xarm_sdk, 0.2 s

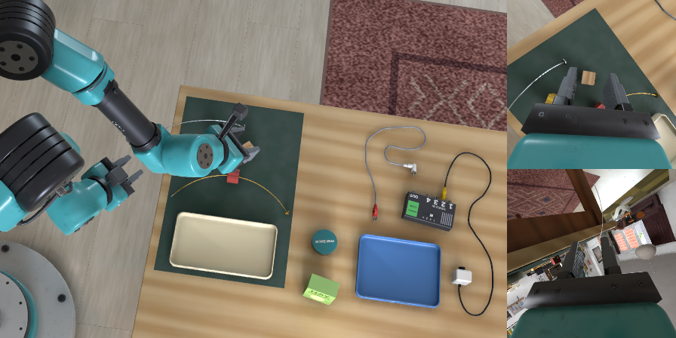R 553 25 760, 71 44 -55, -33 90 30, 30. L 803 -26 799, 72 18 -67, 24 -97 0, 45. Camera 515 -551 2142, 20 32 -93, 92 -39 6
right.set_servo_cartesian([553.1, 24.9, 760.2, 151.7, 51.1, 177.3])
right.set_gripper_position(273)
left.set_servo_cartesian([803.4, -25.5, 799.0, -180.0, -47.7, 13.8])
left.set_gripper_position(407)

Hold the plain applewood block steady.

right.set_servo_cartesian([553.1, 24.9, 760.1, 151.6, 51.1, 177.3])
left.set_servo_cartesian([811.1, -23.5, 773.9, -180.0, -47.7, 13.3])
